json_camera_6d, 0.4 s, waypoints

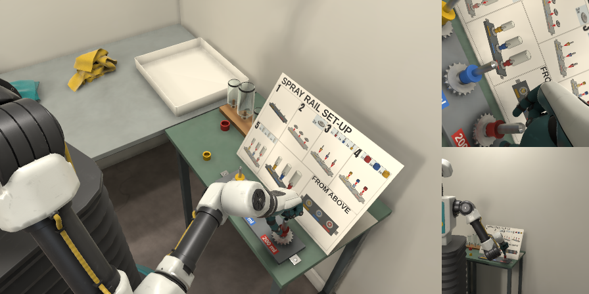R 162 189 883, 32 77 55, 59 -62 52, 26, tips 16 18 124, 15 74 125, 7 45 67, -10 40 59, -22 40 53. Base. Camera 1631, 0 -69 -72
{"arm": {"position": [0.162, 0.189, 0.883], "rotation": [-0.742, -0.152, 0.653, 0.588, -0.616, 0.524], "gripper": 0.026, "thumb": [0.016, 0.018, 0.124], "index": [0.015, 0.074, 0.125], "middle": [0.007, 0.045, 0.067], "ring": [-0.010, 0.040, 0.059], "little": [-0.022, 0.040, 0.053]}, "base": [0.000, 0.000, 0.000]}

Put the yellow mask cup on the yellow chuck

{"arm": {"position": [0.156, 0.153, 0.856], "rotation": [-0.767, -0.127, 0.629, 0.549, -0.638, 0.541], "gripper": 0.026, "thumb": [0.015, 0.019, 0.124], "index": [0.015, 0.075, 0.126], "middle": [0.006, 0.045, 0.073], "ring": [-0.010, 0.040, 0.063], "little": [-0.021, 0.039, 0.059]}, "base": [0.000, 0.000, 0.000]}
